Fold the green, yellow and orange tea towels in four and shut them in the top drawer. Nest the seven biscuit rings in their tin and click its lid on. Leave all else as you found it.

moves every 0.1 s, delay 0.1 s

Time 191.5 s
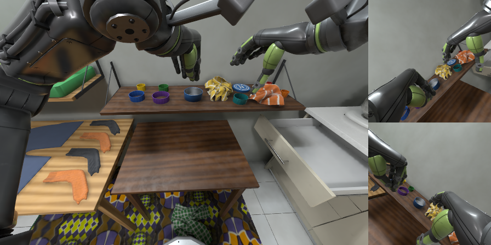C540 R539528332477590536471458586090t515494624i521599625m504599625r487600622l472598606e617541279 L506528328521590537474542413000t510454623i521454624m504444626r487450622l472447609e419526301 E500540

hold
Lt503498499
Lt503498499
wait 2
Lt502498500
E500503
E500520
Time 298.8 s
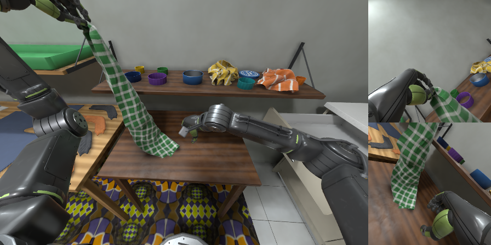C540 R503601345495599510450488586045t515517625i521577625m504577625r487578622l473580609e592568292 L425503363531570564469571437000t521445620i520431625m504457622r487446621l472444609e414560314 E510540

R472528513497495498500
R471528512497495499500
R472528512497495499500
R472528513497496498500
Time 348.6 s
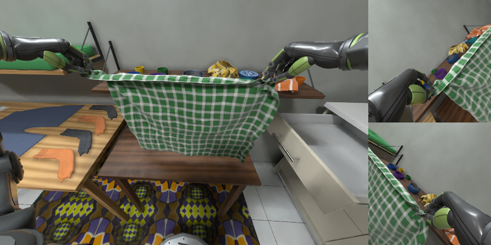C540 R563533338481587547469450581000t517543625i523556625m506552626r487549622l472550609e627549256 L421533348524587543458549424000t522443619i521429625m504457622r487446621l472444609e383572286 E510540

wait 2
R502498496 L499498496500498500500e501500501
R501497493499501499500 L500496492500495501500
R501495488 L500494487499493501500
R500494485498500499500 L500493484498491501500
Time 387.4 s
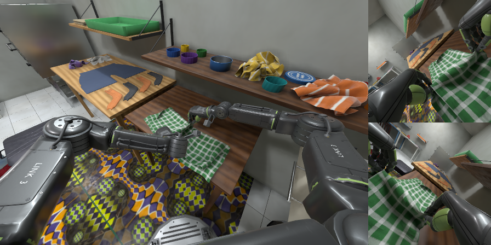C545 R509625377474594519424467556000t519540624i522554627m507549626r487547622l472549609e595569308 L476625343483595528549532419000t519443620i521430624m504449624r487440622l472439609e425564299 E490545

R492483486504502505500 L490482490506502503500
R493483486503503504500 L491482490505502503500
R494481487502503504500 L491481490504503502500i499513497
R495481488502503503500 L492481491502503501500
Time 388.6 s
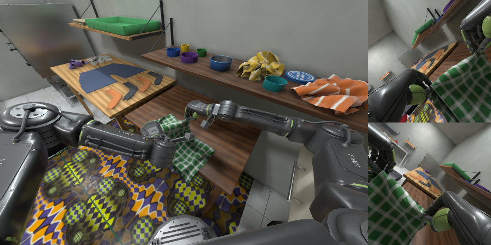C545 R504607366467589530433455559000t519540624i522554627m507549626r487547622l472549609e603572301 L469607336480590540539544419000t520443619i521429625m504451623r487441622l472439609e415552297 E490545

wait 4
R500498499 L499498499
R501493497500501500500 L500493499500502499500
R502487495499503500500 L500487499500503499500
R504480494499504499500 L500480498500504499500
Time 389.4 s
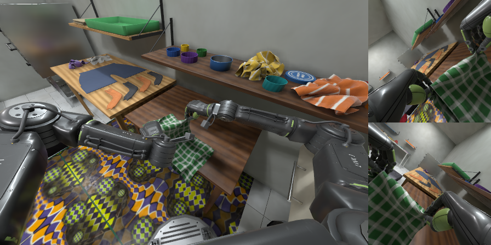C545 R504606366467589530433455560000t519540624i522554627m507549626r487547622l472549609e604572301 L469606336481590540539544419000t520443619i521429625m504451623r487441622l472439609e414552297 E490545

R505475493499505499500 L501475498499505499500
R506471492499505499500 L502471498499505499500e493480495
R506469491499506499500 L502470498499505499500e492479494
R507468491499506499500 L502469499499506499500e491480492
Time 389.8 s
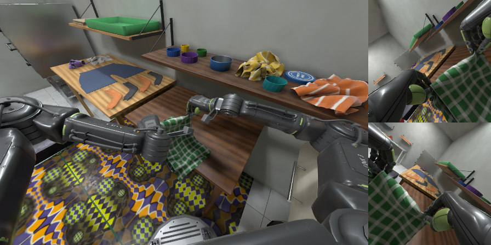C545 R507597363470590530437457565000t519540624i522554627m507549626r487547622l472549609e606568300 L470597335484590540534543416000t520443619i521429625m504451623r487441622l472439609e411546295 E490545

R507470490499506498500 L501470498499506500500e489482491
R508468490499506498500 L503468498499507499500e491483491
R508469489498507499500 L503469499498507499500e491485491
R509470489498507499500 L504470499498507499500e491485491
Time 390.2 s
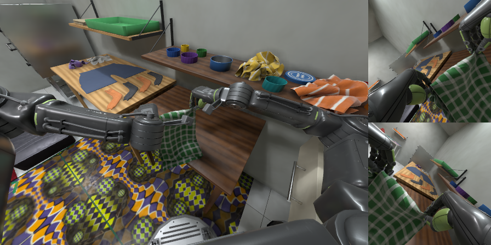C545 R510584359474591532443459571000t519540624i522554627m507549626r487547622l472549609e608563299 L471584335489591539526541413000t520443619i521429625m504451623r487441622l472439609e407538291 E490545

R509470489498507498500 L504470499498507499500e493486491
R509470488498508498500 L505471499498508499500e494487491
R510471487497508498500 L505471499497508499500e493487491
R510471488497508498500 L505471499497508499500e494487491
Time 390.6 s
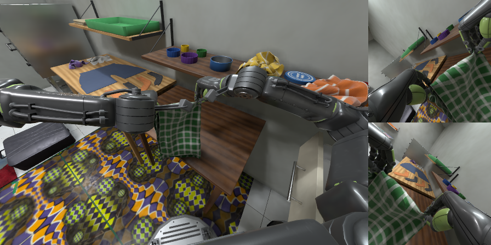C545 R515572355480593531451463579000t519540624i522554627m507549626r487547622l472549609e608556299 L473572335493593537517538409000t520442619i521429625m504451623r487441622l472439609e404531287 E490545

R510471488497508498500 L505471499498508499500
R509473488498507499500 L505473499498507499500
R508476489498506499500 L504476499498506499500
R507480492498505498500 L503481499498505500500
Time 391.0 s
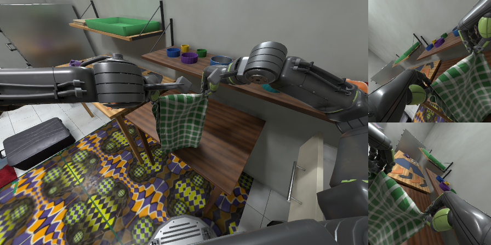C545 R520560350485594530459467585000t519540624i522554627m507549626r487547622l472549609e608550300 L476560335498594534506534406000t520442619i521429625m504451623r487441622l472439609e402526284 E490545

R505485494499504499500 L502485499499504500500
R502492496e499492499 L501491499
R500496498
hold
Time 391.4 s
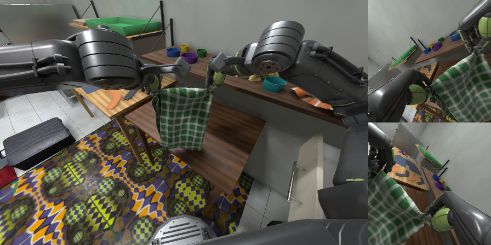C545 R522554347488595529464469588000t519540624i522554627m507549626r487547622l472549609e607546300 L477554335500595532501532405000t520442619i521429625m504451623r487441622l472439609e401525283 E490545

hold
hold
hold
hold
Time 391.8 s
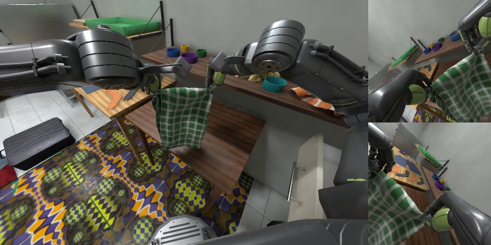C545 R522554348488595529464469588000t519540624i522554627m507549626r487547622l472549609e607546299 L477554335500595532501532405000t520442619i521429625m504451623r487441622l472439609e401525283 E490545

hold
hold
hold
hold
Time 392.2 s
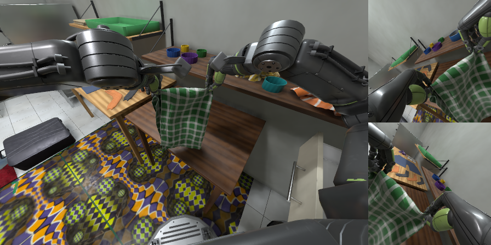C545 R522554348487595529464469588000t519540624i522554627m507549626r487547622l472549609e607546299 L477554335500595532501532405000t520442619i521429625m504451623r487441622l472439609e401525283 E490545

hold
hold
hold
hold
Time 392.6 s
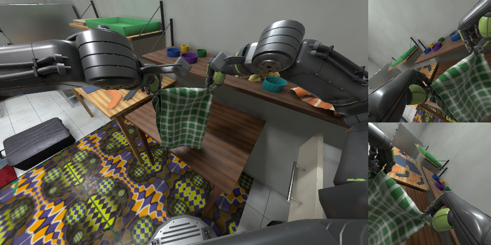C545 R522554348487595529464469588000t519540624i522554627m507549626r487547622l472549609e607546299 L477554335500595532501532405000t520442619i521429625m504451623r487441622l472439609e401525283 E490545

hold
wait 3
B499500499
B494502493
B483505481
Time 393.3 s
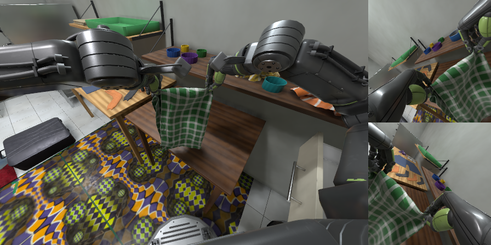C545 R522554348488595529464469588000t519540624i522554627m507549626r487547622l472549609e608546299 L477554335500595532501532405000t520442619i521429625m504451623r487441622l472439609e401525283 E490545

B470509468
B459512456
B450515446
L499498496500500500500 B444517438
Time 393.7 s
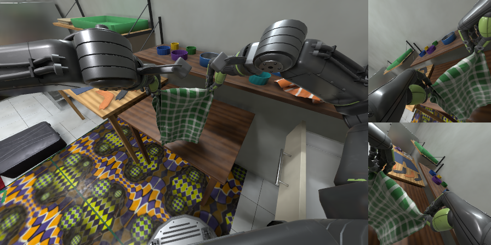C545 R522554346487595528464469588000t519540624i522554627m507549626r487547622l472549609e608545297 L478554333500595532501532405000t520442619i521429625m504451623r487441622l472439609e401524281 E490545

B439519434
B439520433
B440519434
B445518438
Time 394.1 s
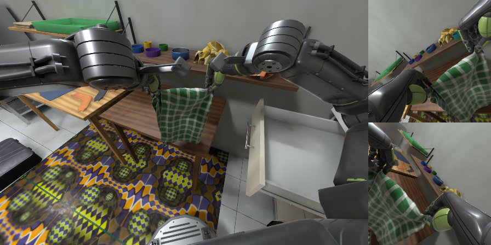C545 R522554347487595529464469588000t519540624i522554627m507549626r487547622l472549609e607546300 L477554334500595531501531405000t520442619i521429625m504451623r487441622l472439609e400525283 E490545

L499500501 B451515446
B460512456
B470508467
R499501503499500499500 B483505480
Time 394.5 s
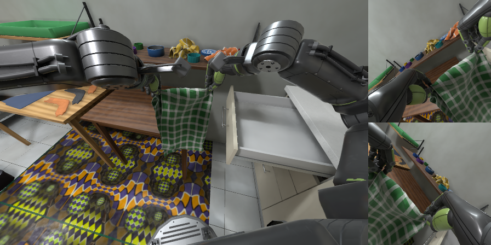C545 R522554348487595529464468588000t519540624i522554627m507549626r487547622l472549609e607546301 L477554335500595532501532405000t520442619i521429625m504451623r487441622l472439609e401525285 E490545

R499501503
hold
hold
hold
